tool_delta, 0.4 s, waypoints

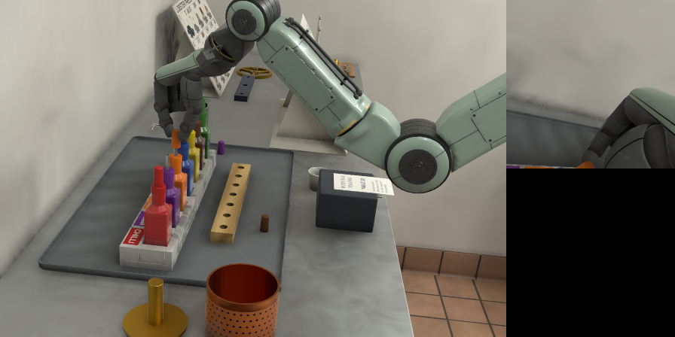R -108 404 1079, -4 100 3, -81 -5 59, 1, tips 20 43 148, 22 72 150, 8 54 76, -14 52 68. Base. Camera 594, 3 40 92, 100 -6 0

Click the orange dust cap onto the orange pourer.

R501499517500500500499t501508498i501491497m500499500r500500500 B500500500
